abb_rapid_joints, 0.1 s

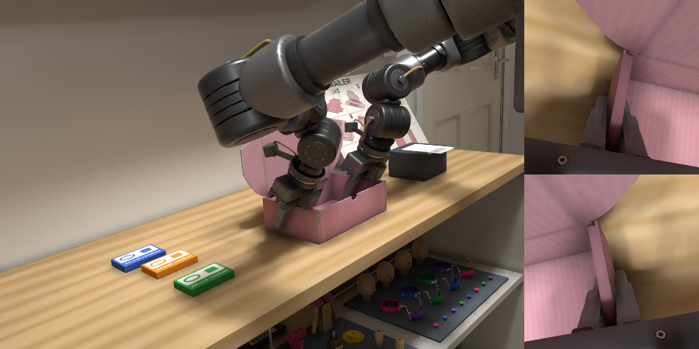R joints 75 16 -104 89 -59 -45 -24, 599 -106 28, 53 0 -85, 0 -100 0, 10. L joints 66 20 -89 90 -64 -53 -33, 600 119 31, 55 0 -83, 1 -100 0, 11. Torso joints 795. Base. Camera -101 793 384, 72 -65 -25, -68 -72 -9
T_ROB_R: MoveAbsJ [74.5,16.1,-103.6,89.4,-59.0,-44.8,-23.9], vmax, fine, tool0;
T_ROB_R: g_MoveTo 10.0;
T_ROB_L: MoveAbsJ [66.0,19.8,-89.3,90.4,-63.5,-52.8,-32.6], vmax, fine, tool0;
T_ROB_L: g_MoveTo 11.4;
Set_torso [795.2];
Set_base [0.0,0.0,0.0];

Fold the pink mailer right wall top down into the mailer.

T_ROB_R: MoveAbsJ [74.9,16.5,-104.0,92.7,-59.4,-48.8,-22.1], vmax, fine, tool0;
T_ROB_R: g_MoveTo 32.8;
T_ROB_L: MoveAbsJ [66.1,20.5,-89.1,93.7,-65.3,-55.2,-29.9], vmax, fine, tool0;
T_ROB_L: g_MoveTo 30.5;
